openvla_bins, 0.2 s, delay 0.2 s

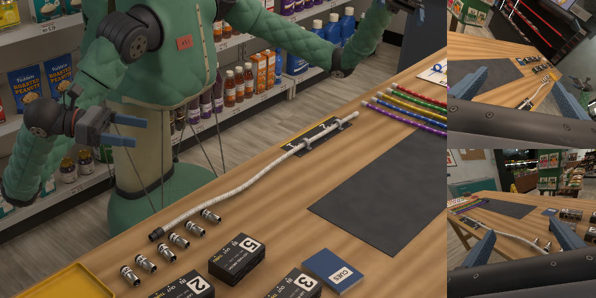R -191 -37 1216, 99 16 -4, -11 44 -89, 92. L 495 -380 1547, -21 66 -72, -92 -39 -9, 110. Camera 828, 0 -84 -54

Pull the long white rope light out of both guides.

161 129 146 125 102 135 164 128 128 127 128 128 128 255
